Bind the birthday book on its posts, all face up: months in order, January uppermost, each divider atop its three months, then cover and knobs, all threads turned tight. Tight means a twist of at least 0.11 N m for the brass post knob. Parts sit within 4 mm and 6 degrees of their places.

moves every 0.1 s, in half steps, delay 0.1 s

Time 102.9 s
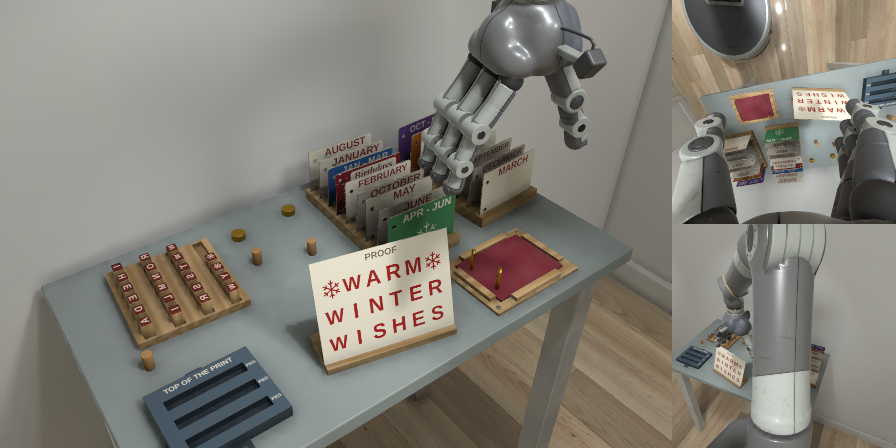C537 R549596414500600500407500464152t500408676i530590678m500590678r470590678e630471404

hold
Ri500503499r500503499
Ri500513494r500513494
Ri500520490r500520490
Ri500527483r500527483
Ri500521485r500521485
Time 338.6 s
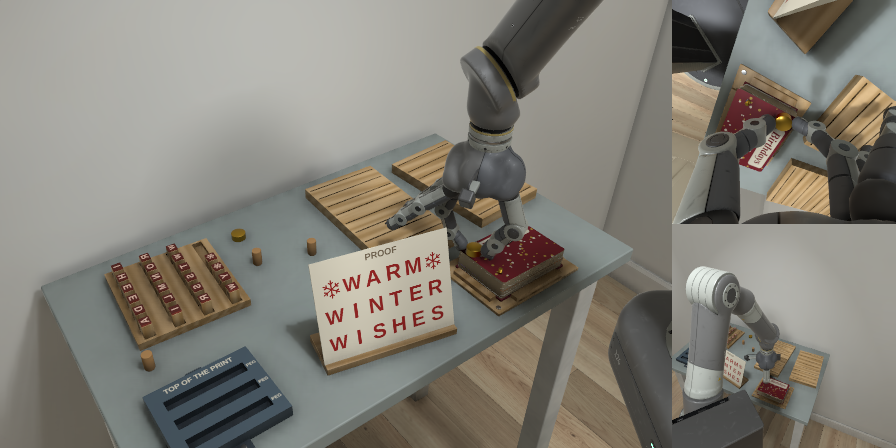C537 R551656446500600501412499547021t500476676i530625657m500521679r470621660e580511390

R501500502498534501500t500515494i500493506m500479491r500493506
R500500500498574501500i500492506r500493505
R501500502500596500500t500515495i500492506m500479492r500495504
R500500500500602500500i500492506r500496503
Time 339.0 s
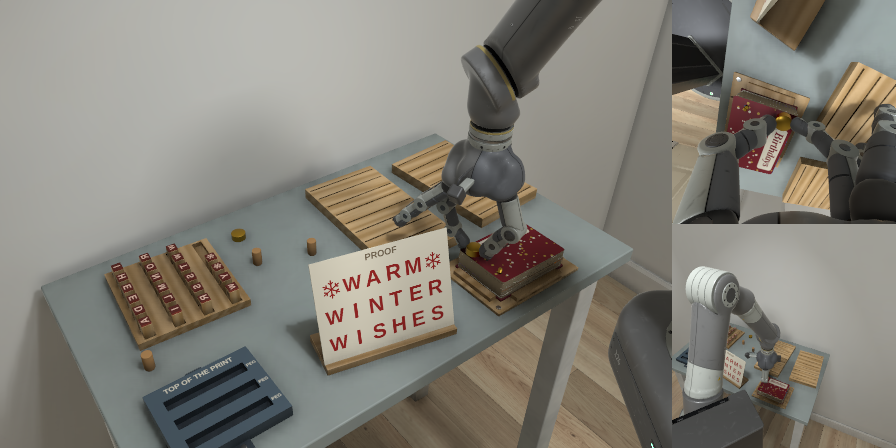C537 R551656446499600500427500569018t500477675i530617664m500519677r470613666e579511390

R502500499500602500500i500492505r500494504
R502500499500604500500i500492505r500497502
R502500499500604500500
R502500499500602500500t500515494i500494503r500498501
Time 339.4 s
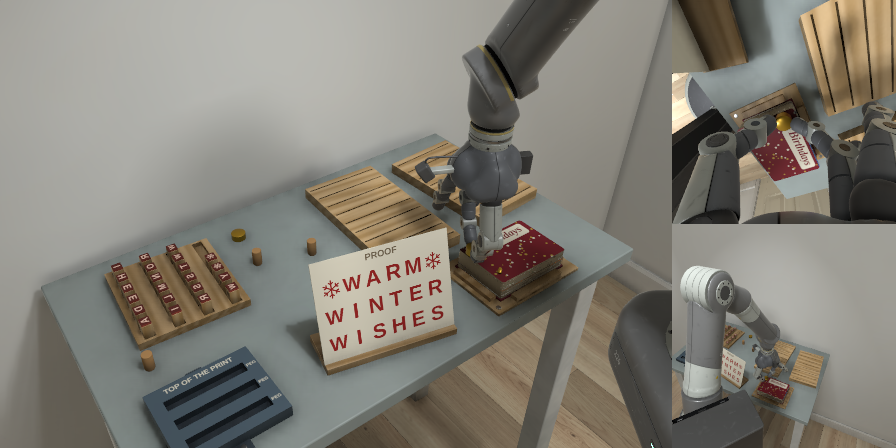C537 R551656447499600500497500600018t500478675i530606671m500519677r470607671e576512387

R502500499500602500500e486502496
R502500499498604501500i500496502r500498501
R502500499498604501500i500496502r500497501
R502500499500602500500
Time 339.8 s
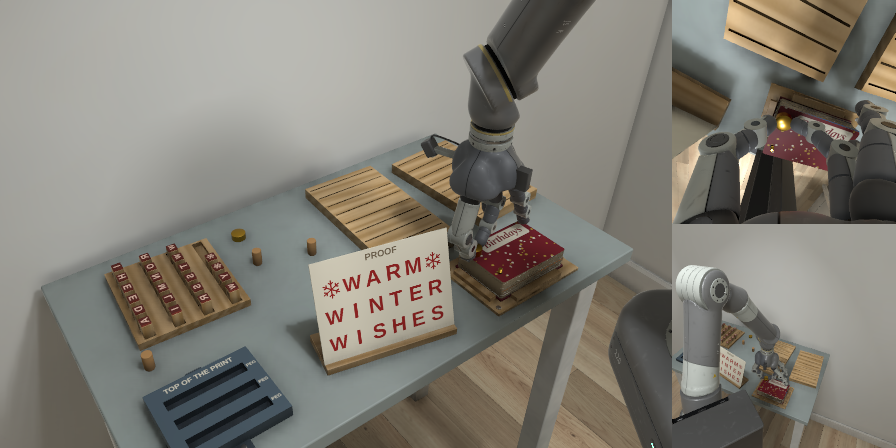C537 R551656446499600500569500572018t500478675i530600674m500519677r470605672e573512386

R502500499500602500500i500496501r500496502
R502500499500602500500i500497501r500494503
R500500500499584498500
R500502500499558498500
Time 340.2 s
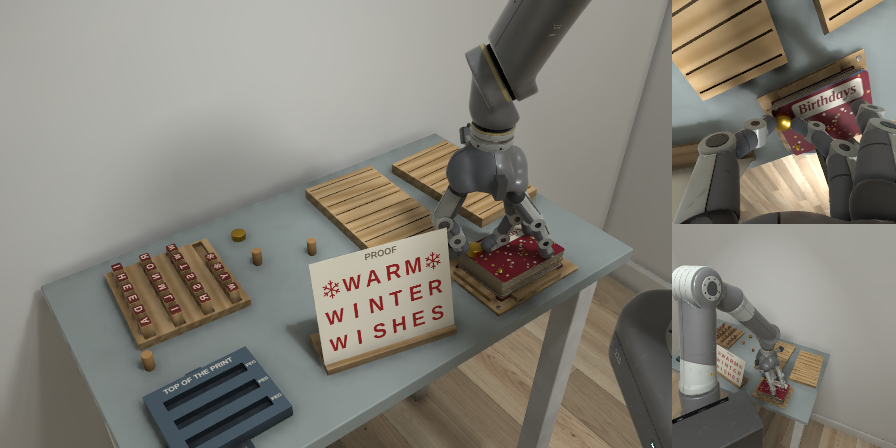C537 R551656446499600500600501502019t500477675i530596676m500519677r470600674e568513383

R501502502500532500500i500499500r500497501
hold
hold
Rt500513495m500480492r500499500
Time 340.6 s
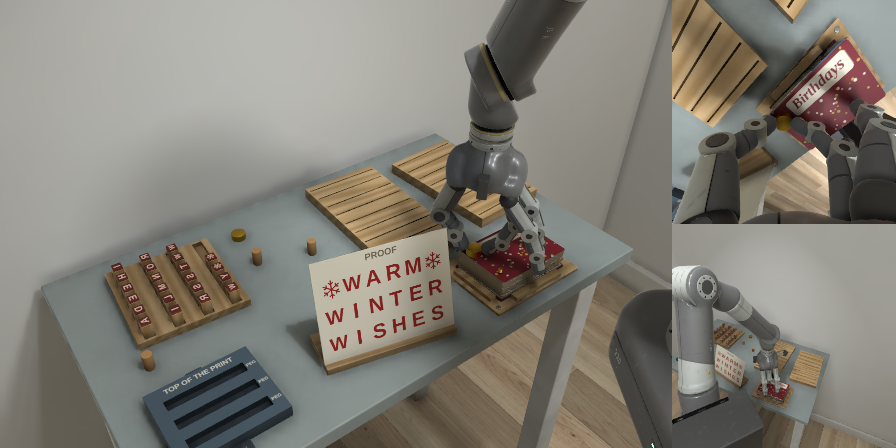C537 R551656446500600500597500474018t500478675i530594676m500519677r470595676e565514381

Rt500506498m500491497
R502500499t500499500m500501500r500501500
Rt500498500m500502500r500501500
Rt500497500m500503500
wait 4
R498500501500502500500
